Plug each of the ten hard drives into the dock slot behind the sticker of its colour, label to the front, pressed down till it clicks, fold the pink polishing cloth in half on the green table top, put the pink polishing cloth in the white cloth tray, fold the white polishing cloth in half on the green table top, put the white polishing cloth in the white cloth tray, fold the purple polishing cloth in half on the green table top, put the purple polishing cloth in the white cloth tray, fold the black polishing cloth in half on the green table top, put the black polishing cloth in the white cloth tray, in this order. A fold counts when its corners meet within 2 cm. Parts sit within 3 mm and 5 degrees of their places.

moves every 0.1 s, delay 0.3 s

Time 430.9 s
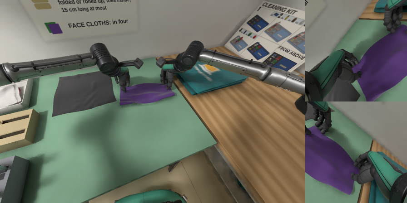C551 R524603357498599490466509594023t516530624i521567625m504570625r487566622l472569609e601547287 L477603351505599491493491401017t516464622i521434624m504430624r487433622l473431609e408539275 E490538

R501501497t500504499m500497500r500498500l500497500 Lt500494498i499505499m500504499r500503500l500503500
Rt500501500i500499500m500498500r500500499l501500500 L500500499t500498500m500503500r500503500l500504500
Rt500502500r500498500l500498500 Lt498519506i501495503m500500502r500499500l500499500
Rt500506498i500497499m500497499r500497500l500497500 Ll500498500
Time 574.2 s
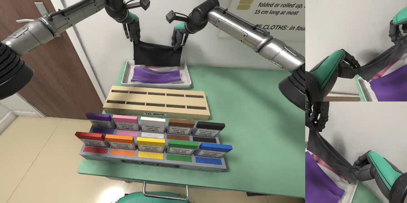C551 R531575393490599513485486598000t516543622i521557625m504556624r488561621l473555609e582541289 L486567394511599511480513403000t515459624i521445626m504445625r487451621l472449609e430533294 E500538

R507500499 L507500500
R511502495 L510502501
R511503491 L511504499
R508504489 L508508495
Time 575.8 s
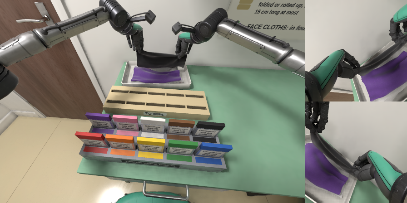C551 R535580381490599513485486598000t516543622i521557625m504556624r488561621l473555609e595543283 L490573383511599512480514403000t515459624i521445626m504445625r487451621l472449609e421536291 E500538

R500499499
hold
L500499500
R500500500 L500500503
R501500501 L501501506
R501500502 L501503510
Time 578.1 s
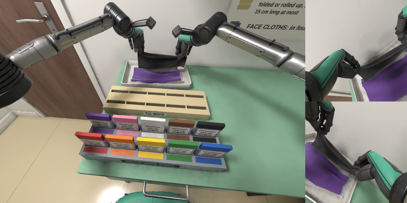C551 R535582380490598515485483597000t516543622i521557625m504556624r488561621l473555609e596544282 L491578388511598515480517403000t515459624i521445626m504445625r487451621l472449609e424539292 E500538

R500507490502500500500 L499508486502500500500
R499507491502500500500 L499509486502500500500
R500507491502500500500 L499509487502500500500
R499508491502500500500 L499510488502500500500
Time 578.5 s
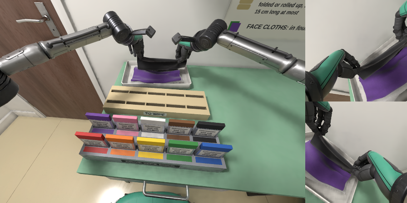C551 R535584377490598518485480597000t516543622i521557625m504556624r488561621l473555609e600546279 L490581382511598518481520404000t515459624i521445626m504445625r487451621l472449609e418540290 E500538

R500509491502500500500 L500511488502500500500
R500509492502500500500 L500512488
R500508492502500500500e506501495 L500511489502501500500
R500508493502500500500 L499512490
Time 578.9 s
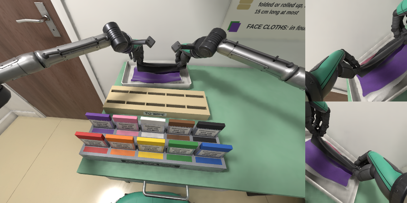C551 R535588373490597522485477596000t516543622i521557625m504556624r488561621l473555609e602548277 L490586377511597522481523405000t515459624i521445626m504445625r487451621l472449609e414542288 E500538

R500506495502500500500 L499511491502500500500
R499505496502499500500 L500508493502500500500
R500503497 L500506496502500500500
R500501499501500500500 L500502498
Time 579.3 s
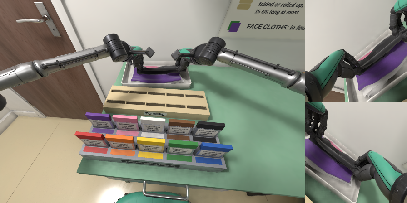C551 R535591370491596525485474595000t516543622i521557625m504556624r488561621l473555609e604549275 L489591373511596524480526405000t515459624i521445626m504445625r487451621l472449609e411545286 E500538

hold
hold
hold
R500502499t501513495i499490497m500497499r500499500 L500502499t500494498i500506498m500502499
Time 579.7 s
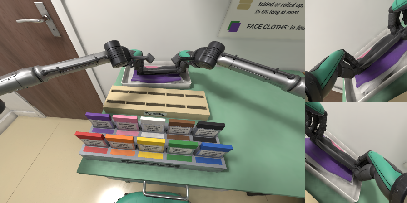C551 R535592370490596526485473595000t516543622i521557625m504556624r488561621l473555609e605550274 L489592372511596525480527406000t515459624i521445626m504445625r487451621l472449609e410546285 E500538

R500504497t502517493i499488496m500496499 L500504498t501490496i499508497m500503499e499499500
R501503495t501510496i499492497m500498499l500502500 L499504496t500494497i499505498m500501499r500497500l500497500e498498499
R501501495t500499500i499498499m500502500l500505500 L499500495t500499499i500501499m500499500r500494500l500495500
R501499495t500487502i500506500m500508501r500504501l500508500 L499498494t500509500i500493499m500493500r500488501l500491500
R501499496t500489502i500503500m500504501r500501501l500505500 L499499495t500505501i500497500m500497501r500493500l500495500
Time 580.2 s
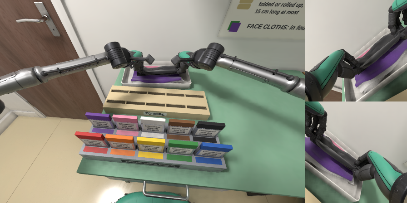C551 R535593369490596526485473595000t515544622i521557625m504556624r488560621l473556609e605550274 L489593371511596525480527406000t515460624i521445626m504445625r487450621l473447609e410546285 E500538

R501499497t500486502i500509500m500507501r500505500l500508500 L499499497t500509501i500492500m500494500r500492500l501494500
R500499497t500495501i500503500m500502500r500502500l500504500 L499500497t500504500i500497500m500497500r500496500l500494500
R500499496t500493500i500507500m500507500r500507500l500508500 L499500497t500508500i500492500m500492500r500492500l501493500
R500498496t500498500i500502500m500503500r500503500l500503500 L500499497t500502500i500498500m500498500r500498500l499496500
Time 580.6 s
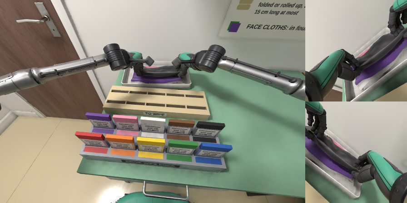C551 R535593368490596526485473595015t515532624i521562625m504562625r488563622l472564609e606550273 L489593370511596525480527406011t515466624i521440625m504440625r487440622l473440609e408546284 E500538

R501499497t500493500i500507500m500507500r500507500l500507500 L500498497t500506500i500494500m500494500r500494500l499493500
R501499497t500498500i500502500m500502500r500502500l500502500 L500499496t500502500i500498500m500498500r500497500l499496500
R500499497t500493500i500507500m500507500r500506500l500506500 L500499497t500507500i500493500m500493500r500492500l500492500
R500499497t500494500r500505500l500505500 L500499497t500508500i500492500m500492500r500492500l500492500
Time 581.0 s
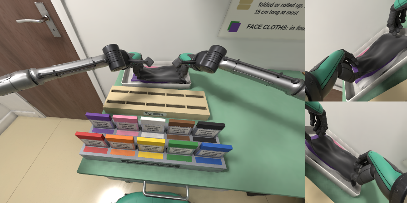C551 R535593366490596526485473595028t515526624i521568625m504568625r488569622l472571609e607550272 L489593368511596525480527406023t515472624i521434625m504434625r487434622l472432610e408546284 E500538

L499499498
R500499499r500502500l500502500 L499499499
R500495498 L500495498
R500489497 L500490497
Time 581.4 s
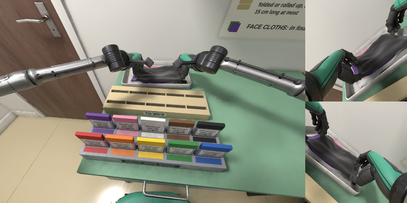C551 R536592365490596526485473595042t515518624i521575625m503575625r488576622l472577609e607550271 L488592367511596525480527406041t515481624i521425625m504425625r487424622l472423610e407546284 E500538

R500483496 L500483496
R499479496 L500479496
R500477496 L500477497
R500478497 L500478497
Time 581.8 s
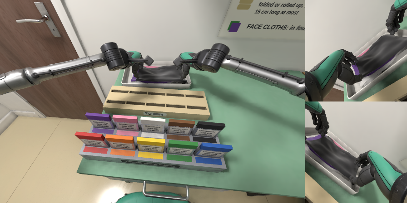C551 R535589364490596526485473595042t515518624i521575625m503575625r488576622l472578609e608549271 L488589366511596525480527406042t515482624i521425625m504424625r487424622l472422610e406545283 E500538

R500485498 L500485498
hold
hold
hold
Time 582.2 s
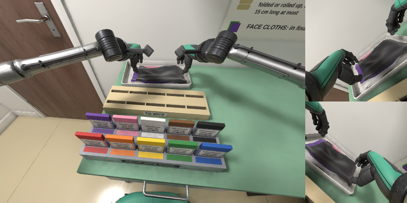C551 R535581363490596526485473595042t515518624i521575625m503575625r488576622l472578609e609546271 L488580365511596525480527406042t515482624i521425625m504424625r487424622l472422610e405542283 E500538

L500499500
R500499500500499500500 L499499500
R503499501500495500500 L496499501500505500500e495496497
R508500503500490500500 L492500503500510500500e490495494
R515500505500488500500e510493491 L485499506500513500500
R521499507500487500500 L479499508500513500500
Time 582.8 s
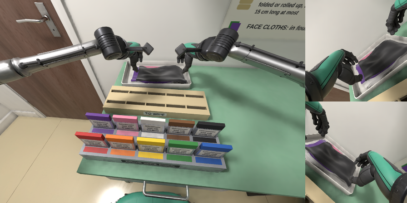C551 R535580363490596526484473595042t515518624i521575625m503575625r488576622l472578609e609546271 L488580365511596525480527406042t515482624i521425625m504424625r487424622l472422610e405541283 E500538

R527498509501487500500 L472498512500513500500
R532500510501487500500 L467499514500513500500
R535502513500487501500 L464501516500513500500
R535505515500487501500 L464503517500513500500
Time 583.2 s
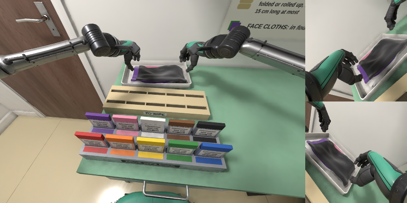C551 R542580365486596523467473591042t515518624i521575625m504575625r488576622l472578609e613543267 L482580368515596523463527411042t515482624i521425625m504424625r487424622l472422610e399539279 E500538

R533510516501487500500 L466509518500513500500
R529514516501487500500 L471513518501513499500
R523515515500487499500 L476515516500513500500
R517514513500487499500 L481513514500513501500
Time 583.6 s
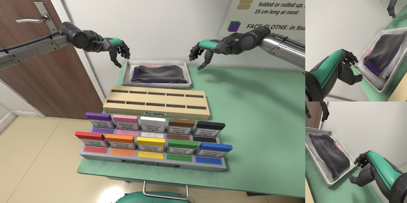C551 R557582371481596520449472582042t515518624i521575625m504575625r488576622l472578609e614545266 L466582376520596519446527421042t515482624i521425625m504424625r487424622l472422610e397541277 E500538

R511510509500487500500 L487509510500514501500
R507506505501488500500 L492506506500513500500
R504503502501492500500 L497502502501508500500
L499501500
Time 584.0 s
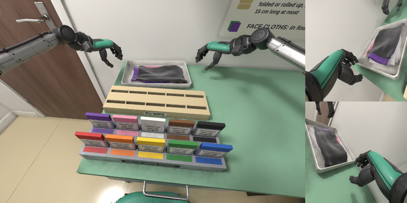C551 R565588376478596517437473572042t515518624i521575625m504575625r488576622l472578609e608549271 L458587381523596516433527430042t515482624i521425625m504424625r487424622l472422610e403546280 E500538

hold
L499499500500500500500
hold
hold
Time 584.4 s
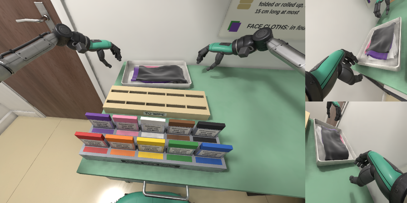C551 R566589377476596515430472566042t515518624i521575625m504575625r488576622l472578609e606550273 L457588383524596514427528437042t515482624i521425625m504424625r487424622l472422610e405547282 E500538

L504499500500495500500t500503500i500498500m500498500r500498500l500497500
L507499500501491499500t500508500i500492500m500492500r500492500l500492500
L511498501502488499500t500513500i500487500m500487500r500487500l500488499
L515497503501488499500t500512500i500488500m500488500r500488500l500489498e495490498
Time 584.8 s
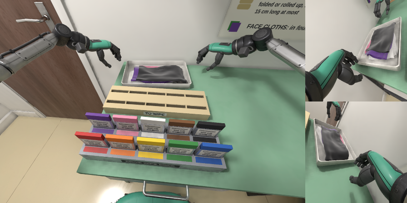C551 R566589377476596515430472566042t515518624i521575625m504575625r488576622l472578609e606550273 L457588383524596515429528436043t515482624i521424625m504424625r487423622l472421610e405547281 E500538

L521495505501488499500t500508500
L526495506502488499500
L531495507502488499500
L532495507502488499500
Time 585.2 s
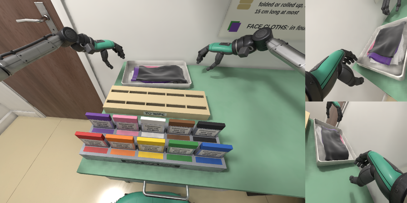C551 R566589377476596515430472566042t515518624i521575625m504575625r488576622l472578609e606550273 L462587384523595519439529426069t515495624i521411625m504411625r487410622l472409608e403544281 E500538

L532498506501489499500
L529501505501489499500
L523505503501488499500
L517507501502488499500
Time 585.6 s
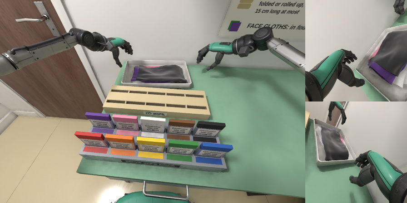C551 R566589377476596516430472566042t515518624i521575625m504575625r488576622l472578609e606550273 L476585387520595525454532417073t515497624i521410625m504409625r487409622l472407608e408540285 E500538

L512508499502488500500e508504504
L507505499502488500500e507504503
L504502499
L501500500500497499500
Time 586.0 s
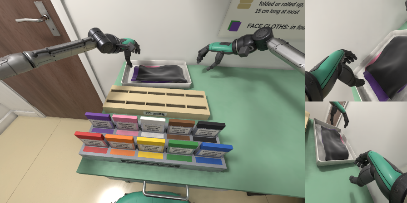C551 R566589377476596515430472566042t515518624i521575625m504575625r488576622l472578609e606550273 L483588388516594530469533411073t515497624i521410625m504409625r487409622l472407608e412541287 E500538

hold
L499500500500500500500
L499501500
L499506500
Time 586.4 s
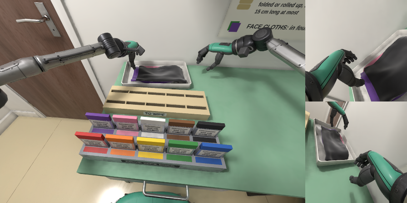C551 R566589377476596515430472566042t515518624i521575625m504575625r488576622l472578609e606550273 L484589388514594531475534409073t515497624i521410625m504409625r487409622l472407608e414542288 E500538

L499511500
L500513500
L500512500
L500511500
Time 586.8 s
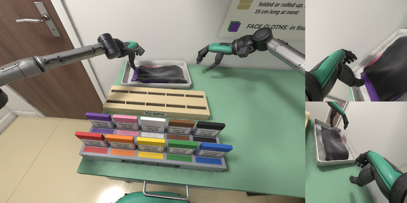C551 R566589377476596515430472566042t515518624i521575625m504575625r488576622l472578609e606550273 L484591388514594531475534409073t515497624i521410625m504409625r487409622l472407608e414543288 E500538

L500508500
L500505500
L500504500
hold
